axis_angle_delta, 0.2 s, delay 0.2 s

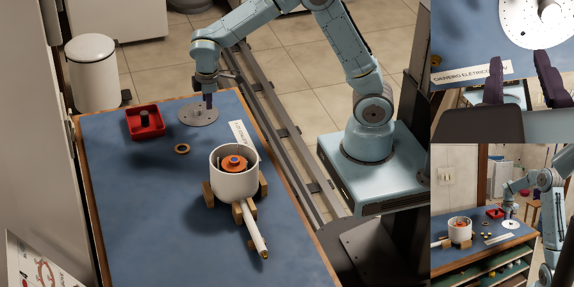R 533 -91 971, 0 1 -100, -2 -100 -1, 34. Camera 911 1550 2172, -18 -76 -62, -97 26 -3

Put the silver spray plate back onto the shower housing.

position: -0.2 -4.5 -2.2; rotation: -0.72 -0.59 -0.36 0.2
